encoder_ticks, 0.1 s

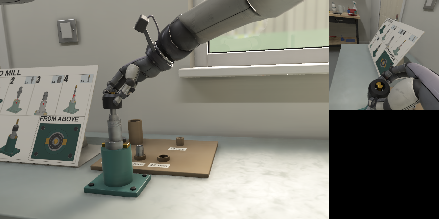R joints 93 72 78 108 -44 -51 -14, 424 -118 983, -43 48 -76, 74 67 0, 32, tips 13 17 104, 20 61 106, 5 62 105, -8 36 47. Torso joints 782. Base. Camera -113 -314 1051, 97 16 -17, 16 -99 -4
3110,2872,2937,3275,1550,1464,1892,32,13,17,104,20,61,106,5,62,105,-8,36,47,782,0,0,2048

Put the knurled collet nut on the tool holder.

3080,2865,2921,3266,1553,1493,1854,17,14,38,99,19,50,103,5,51,102,-8,36,47,782,0,0,2048
